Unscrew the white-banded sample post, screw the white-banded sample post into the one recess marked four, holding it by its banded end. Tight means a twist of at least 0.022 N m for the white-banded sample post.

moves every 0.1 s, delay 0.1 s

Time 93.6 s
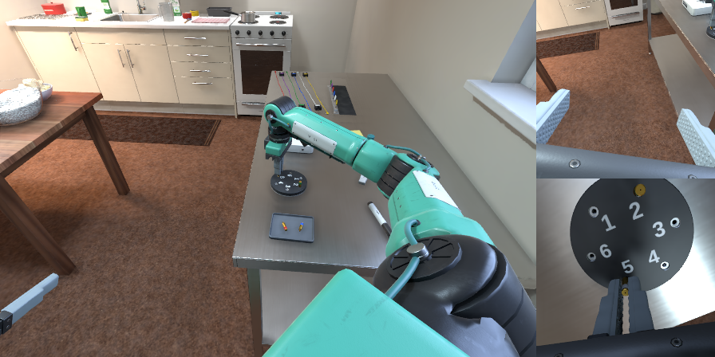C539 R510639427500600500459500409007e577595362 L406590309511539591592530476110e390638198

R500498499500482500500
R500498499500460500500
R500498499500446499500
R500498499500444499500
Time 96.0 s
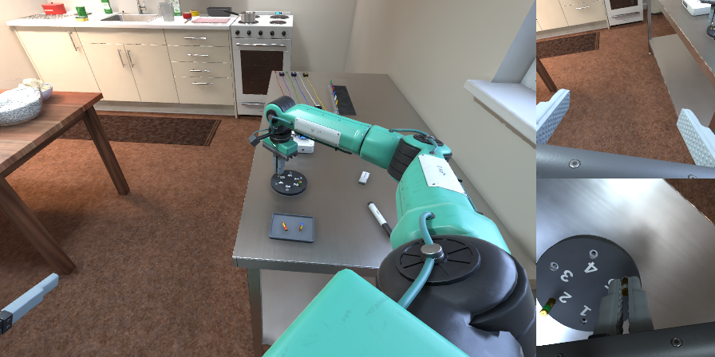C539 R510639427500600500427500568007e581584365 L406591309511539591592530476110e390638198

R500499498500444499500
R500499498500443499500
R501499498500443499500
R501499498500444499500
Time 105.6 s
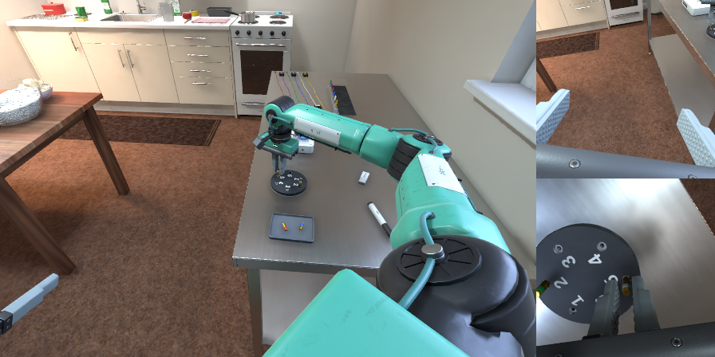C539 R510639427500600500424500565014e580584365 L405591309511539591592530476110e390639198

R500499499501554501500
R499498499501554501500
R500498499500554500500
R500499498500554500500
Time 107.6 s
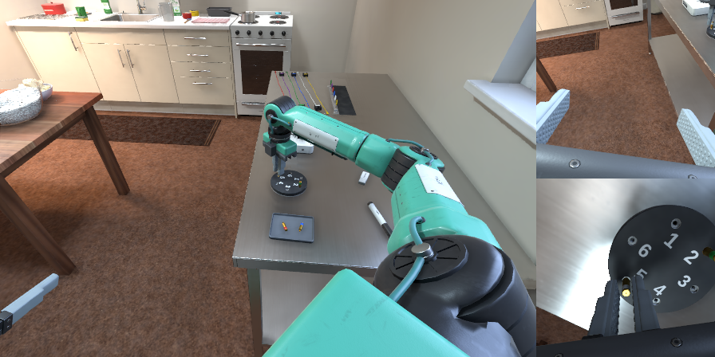C539 R510639427500600500559500420014e579590363 L406591309511539591592530476110e390639198

hold
hold
hold
R500499499500498500497
R500499499500481500500
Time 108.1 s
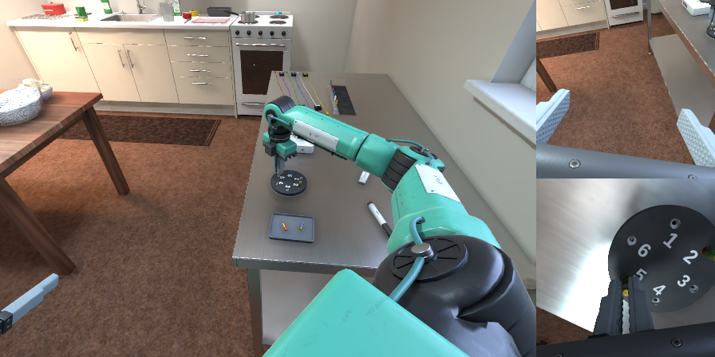C539 R510639427500600500559500420007e579590363 L406591309511539591592530476110e390639198

R500499499500460500500
R500499499500447500500
R500499499500444499500
R500499499500444499500
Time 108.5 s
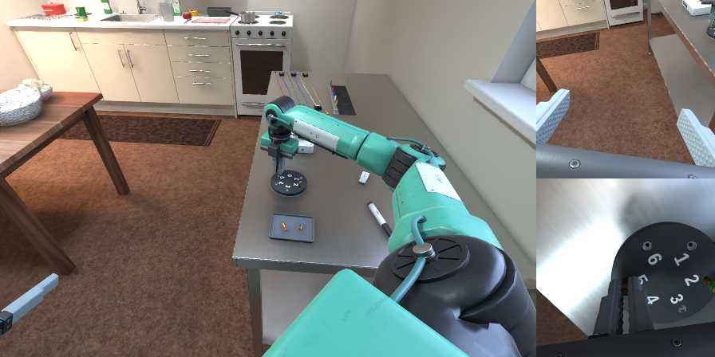C539 R510639427500600500590500456007e579589364 L405591309511539591592530476110e390639198

R500499499500444499500
R500499498500443500500
R500499498500444500500
R501499498500444499500
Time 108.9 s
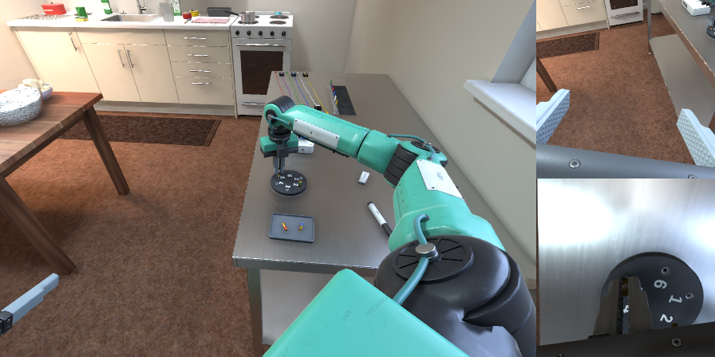C539 R510639427500600500593500536007e580587364 L406591309511539591592530476110e390639198

R501499499500444499500
R501499499499443499500
R501499499499444499500
R501499499500444499500
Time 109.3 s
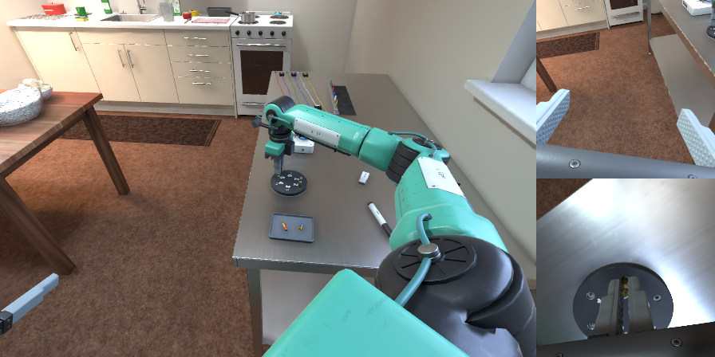C539 R510639427500600500538500593007e580586364 L406591309511539591592530476110e390639198

R501499499500443499500
R501499499500443499500
R501499499500443499500
R501499499500444499500
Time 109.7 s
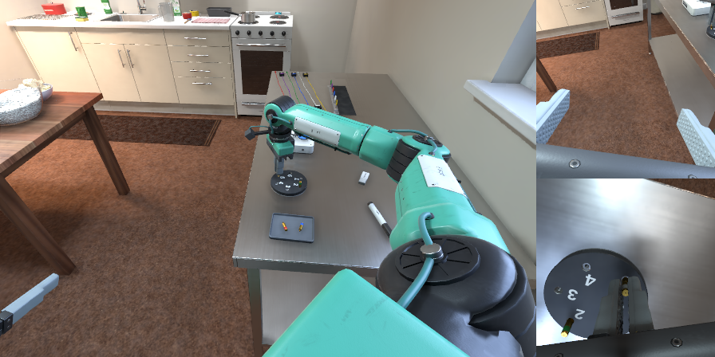C539 R510639427500600500458500591007e580584365 L406591309511539591592530476110e390639198

R501499499500444499500
R501499499500444499500
R501499499500443500500
R500499499500443499500
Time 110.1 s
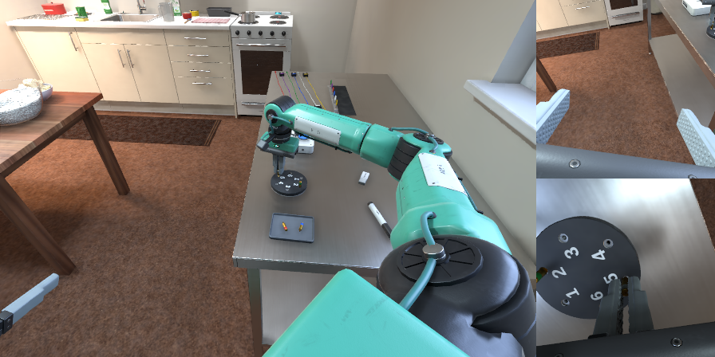C539 R510639427500600500405500532007e581583365 L406591309511539591592530476110e390639198

R500499499500445499500
R500497499500463499500
R500495498500484500500
R501495498
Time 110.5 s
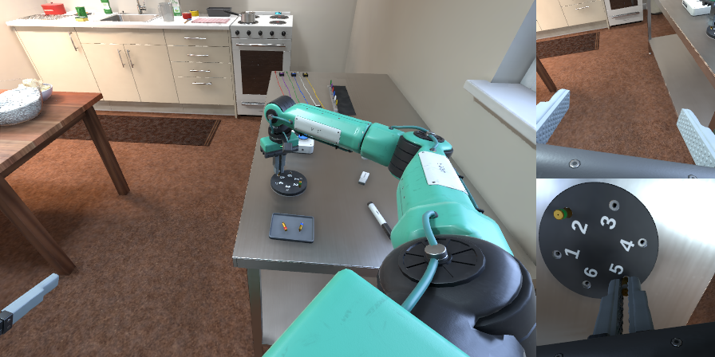C539 R510638427500600500408500461007e580582365 L406591309511539591592530476110e390639198

hold
R500498499
hold
hold
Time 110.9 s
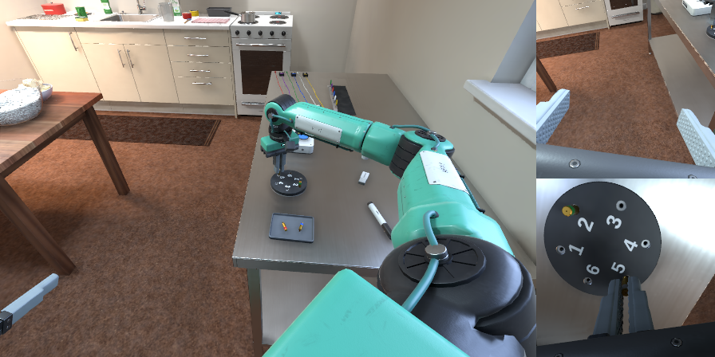C539 R510638427500600500409500459007e581582365 L405591309511539591592530476110e390639198

R500496499
R500493498
R499490493
R497490486
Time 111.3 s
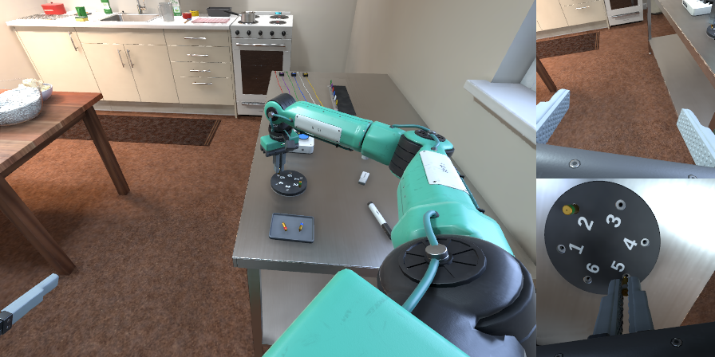C539 R510637427500600500409500459007e581581365 L405591309511539591592530476110e390639197

R495493479
R494498474
R496503478
R498506486
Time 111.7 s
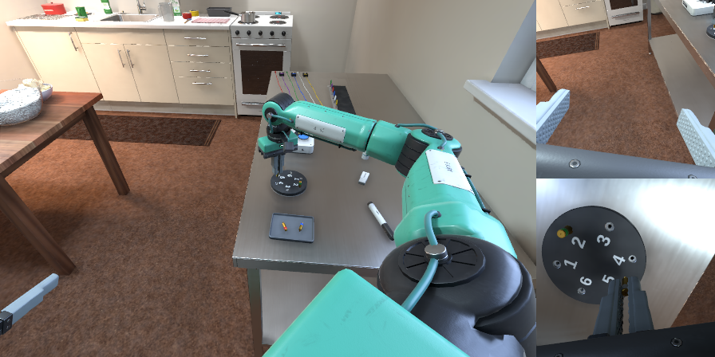C539 R508634419500600500409500459007e584580364 L406591309511539591592530476110e390639198

R499504493
R499501497
hold
hold
hold
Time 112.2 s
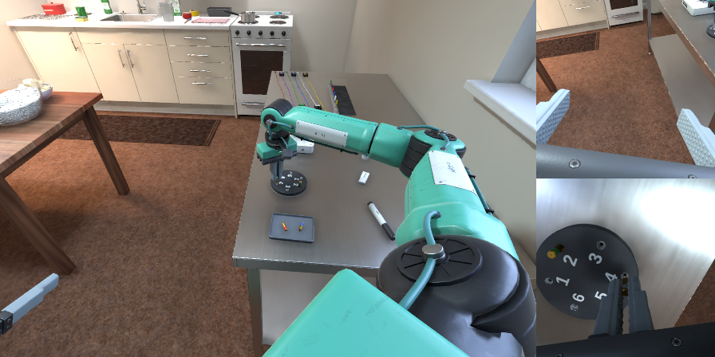C539 R508636416500600500409500459007e585580363 L406591309511539591592530476110e390639198

R501501499
R502503499
R502503499
R500502498
R500501498
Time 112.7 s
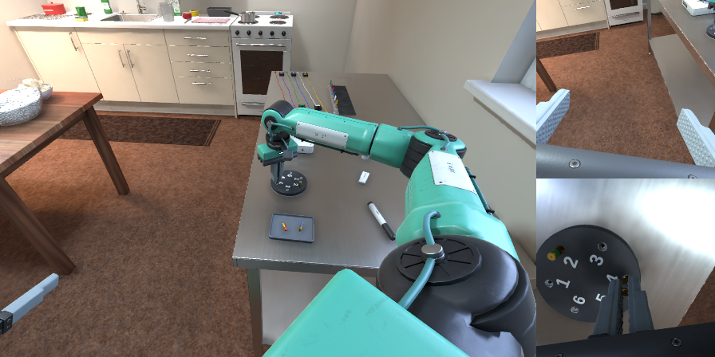C539 R508638416500600500409500459007e585581363 L406591309511539591592530476110e390639198

R500501499
R500500499
hold
hold
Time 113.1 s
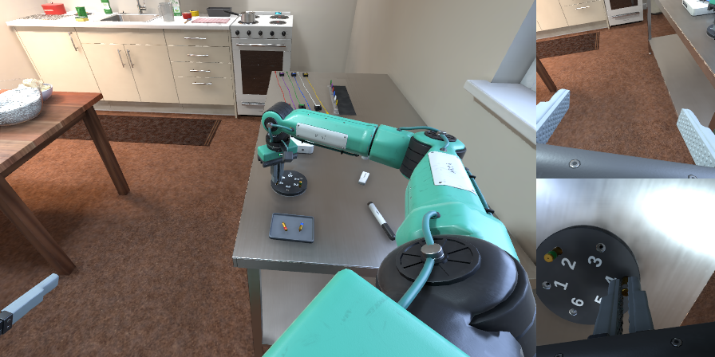C539 R508638416500600500409500459007e585581363 L406591309511539591592530476110e390639198

R500499499500521500500
R500499499500543500500
R500499499501552500500
R500499499501553500500
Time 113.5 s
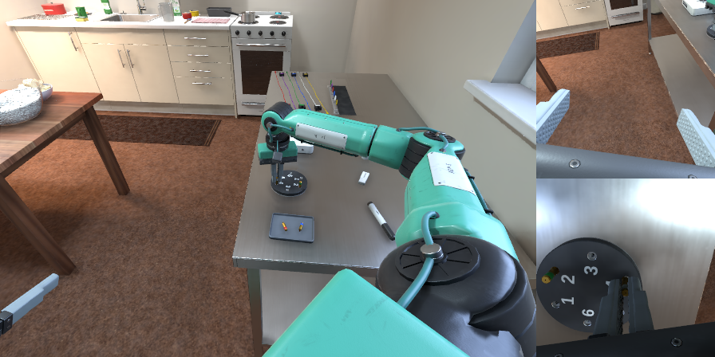C539 R508639416500600500400500497007e585581363 L406591309511539591592530476110e390639198

R500499499501554501500
R500499499500553501500
R500499499500553500500
R500499499501553500500
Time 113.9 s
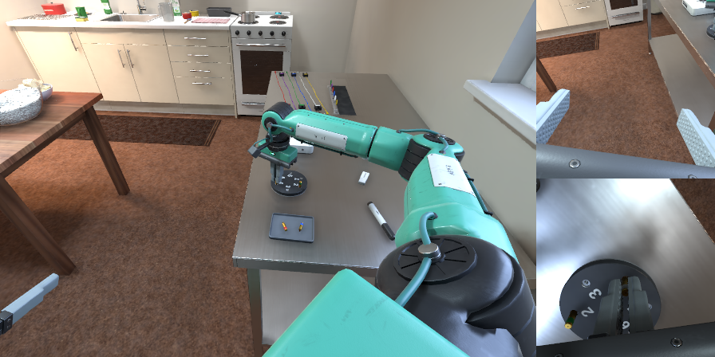C539 R508639416500600500426500567007e585582363 L405591309511539591592530476110e390639198

R500499499501554500500
R500499499501554501500
R500499499501553501500
R500499499501554500500
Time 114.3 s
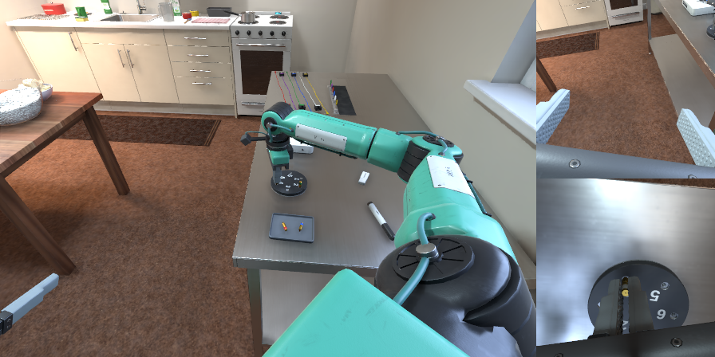C539 R508639416500600500495500600007e585584363 L406591309511539591592530476110e390639198

R500499499500553500500
R500499499500553501500
R500499499501554501500
R500499499501554500500
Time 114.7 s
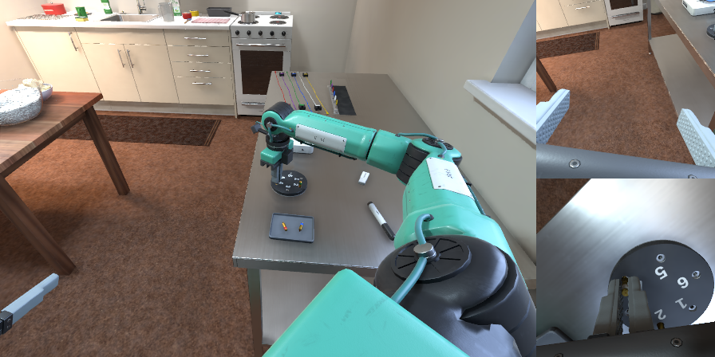C539 R508639416500600500566500575007e585585362 L406591309511539591592530476110e390639198

R500499499501554500500
R500499499501553500500
R500499499501553500500
R500499499501553500500
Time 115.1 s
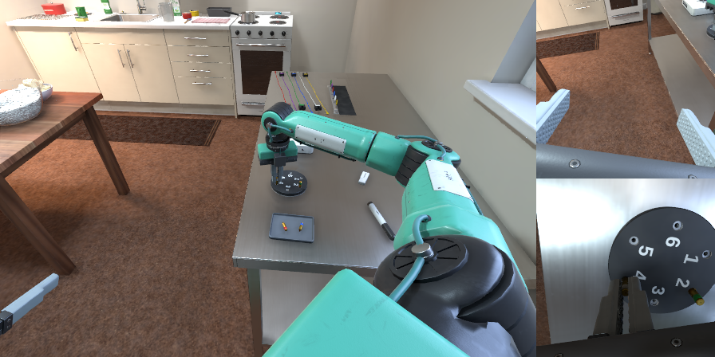C539 R508639416500600500600500507007e584586362 L406591309511539591592530476110e390639198

R500499499501553501500
R500499499501553501500
R500498499500553500500
R500498499500553500500
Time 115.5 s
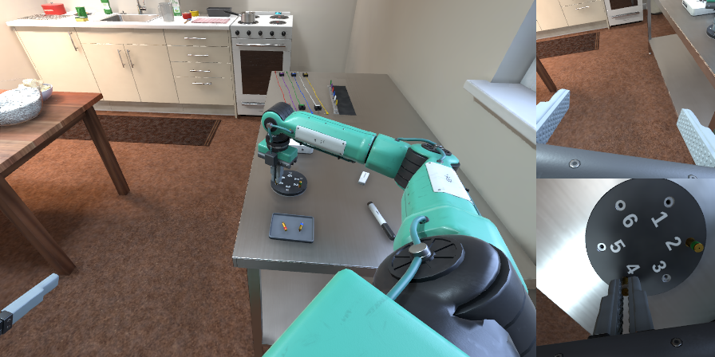C539 R508639416500600500576500435007e584588362 L405591309511539591592530476110e390639198

R500498499501553500500
R500498498501553501500
R500498499501554501500
R499498499500550500500
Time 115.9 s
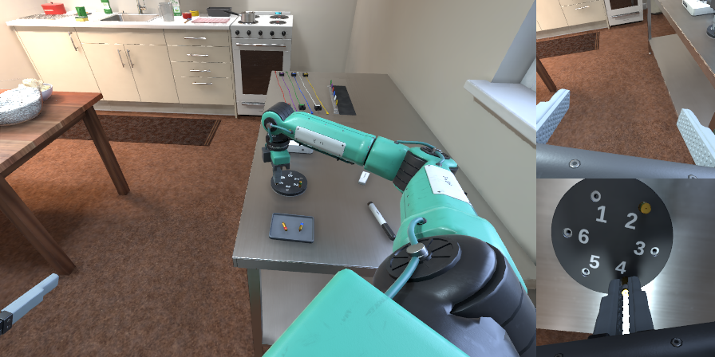C539 R508639416500600500509500400007e584590361 L406591309511539591592530476110e390639198

R499498499500532500500
hold
hold
hold
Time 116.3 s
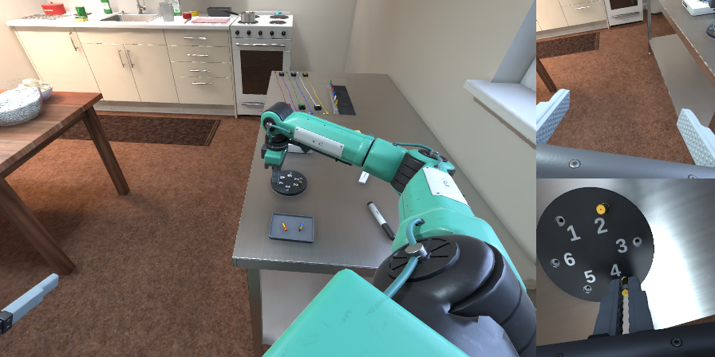C539 R508639416500600500472500404007e583591361 L405591309511539591592530476110e390639198

R500498498500501500507
hold
hold
hold
R501499499500487500500
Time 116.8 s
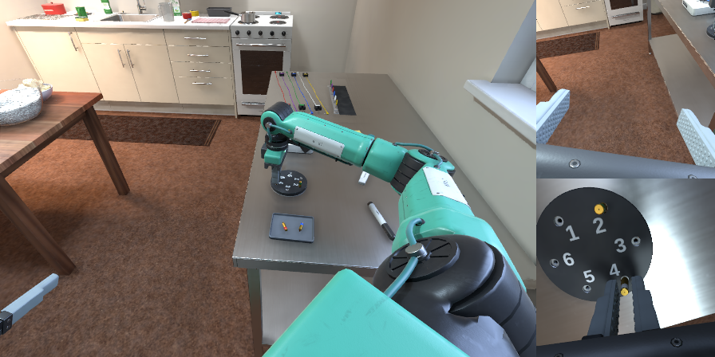C539 R508639416500600500471500404014e583591361 L405591309511539591592530476110e390639198

R501499499500465500500
R500499499500449500500
R500499499500444500500
R500498499500444500500
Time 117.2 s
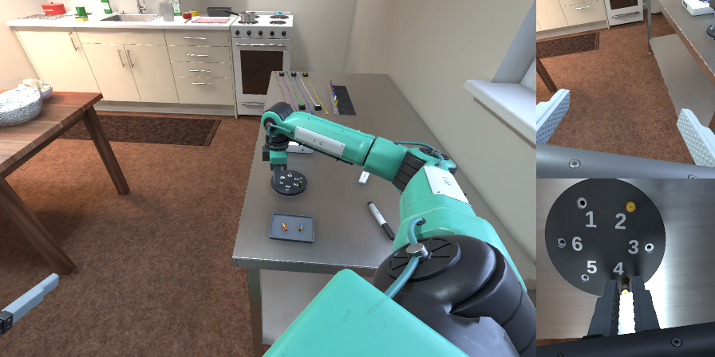C539 R508639416500600500513500401014e584590361 L406591309511539591592530476110e390639198

R500498499500443500500
R499499498500444500500
R500499498500443499500
R500498499500444500500
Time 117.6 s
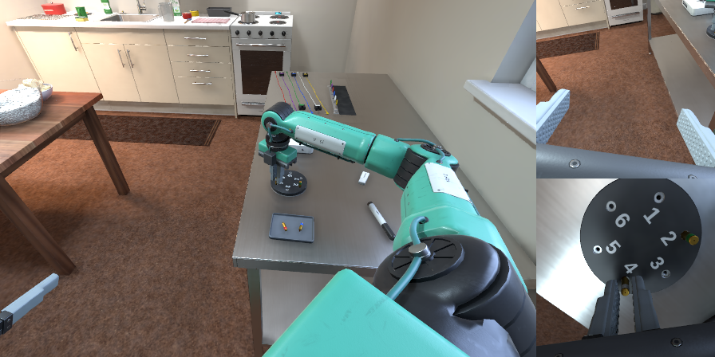C539 R508639416500600500581500442014e584588362 L406591309511539591592530476110e390639198

R500498499500443500500
R500499499500443500500
R500498499500444500500
R500498499500444500500
